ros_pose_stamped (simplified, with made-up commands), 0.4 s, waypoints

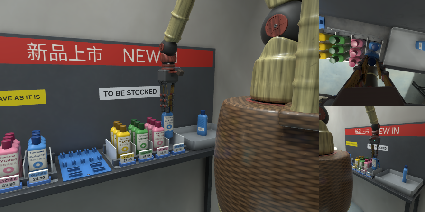R 522 -167 201, 0 0 -100, -21 -98 0, 26. Base. Camera -35 662 368, 58 -80 -16, -81 -59 0
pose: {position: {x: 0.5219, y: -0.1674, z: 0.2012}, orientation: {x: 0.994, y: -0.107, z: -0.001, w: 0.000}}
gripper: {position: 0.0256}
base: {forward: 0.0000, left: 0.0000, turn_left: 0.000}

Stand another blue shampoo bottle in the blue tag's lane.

pose: {position: {x: 0.5211, y: -0.1679, z: 0.1923}, orientation: {x: 0.994, y: -0.109, z: -0.001, w: 0.000}}
gripper: {position: 0.0182}
base: {forward: -0.0001, left: -0.0002, turn_left: 0.000}
